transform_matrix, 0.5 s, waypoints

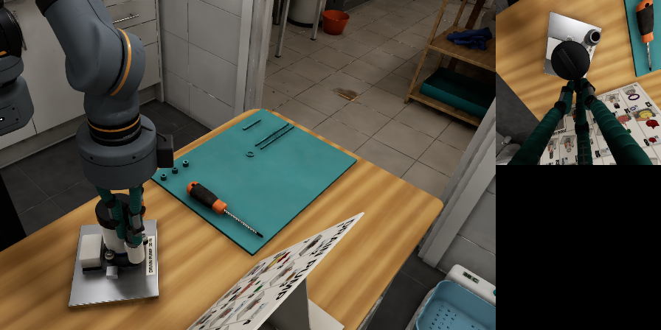R 484 161 145, 0 0 -100, -35 94 0, 16. Base. Camera 878 -61 672, -47 59 -65, 74 67 8
matrix: -0.937 -0.349 0.000 0.484 -0.349 0.937 0.003 0.161 -0.001 0.003 -1.000 0.145; gripper: 0.016
base: 0.000 0.000 0.000

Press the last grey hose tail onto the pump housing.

matrix: -0.937 -0.348 -0.001 0.483 -0.348 0.937 0.003 0.162 -0.001 0.003 -1.000 0.134; gripper: 0.013
